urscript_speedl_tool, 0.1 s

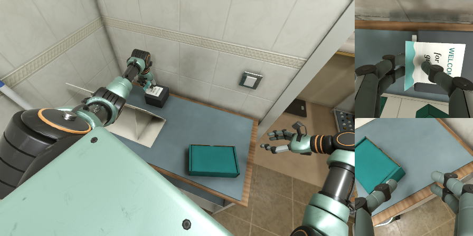R 376 586 305, -53 72 45, 73 12 67, 52, tips 0 -35 145, 12 34 146, -12 34 146. L -176 652 711, -4 96 27, 92 14 -36, 21, tips 0 20 146, 12 -18 147, -12 -18 147. Base. Head 38 54. Camera 770, 0 81 59, 100 0 0

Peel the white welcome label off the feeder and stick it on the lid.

speedl(in_tool([0.000, 0.000, 0.000, 0.00, 0.00, 0.00]), a=5) # right
rq_move(149) # right
set_thumb([0.000, 0.000, 0.000]) # right
set_index([0.000, 0.000, 0.000]) # right
set_middle([0.000, 0.000, 0.000]) # right
speedl(in_tool([-0.006, -0.006, 0.001, 0.00, 0.00, 0.00]), a=5) # left
rq_move(232) # left
set_thumb([0.000, -0.014, 0.000]) # left
set_index([0.000, 0.016, 0.000]) # left
set_middle([0.000, 0.016, 0.000]) # left
set_base([0.000, 0.000, 0.00])
set_head([0.00, 0.00])
